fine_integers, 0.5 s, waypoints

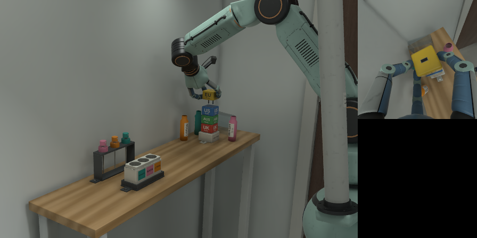R 567 -60 188, 22 -72 -66, -63 41 -66, 41, tips 0 -16 147, 47 27 148, -14 7 147. Camera -473 1055 480, 70 -66 -25, -68 -73 3
56749,-5967,18773,10928,-25666,12505,4090,0,-1600,14714,4676,2669,14808,-1365,734,14733

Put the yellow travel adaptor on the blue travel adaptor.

56743,-5982,18210,10778,-25745,12456,2613,0,-1416,14689,3572,2031,14732,-940,900,14618
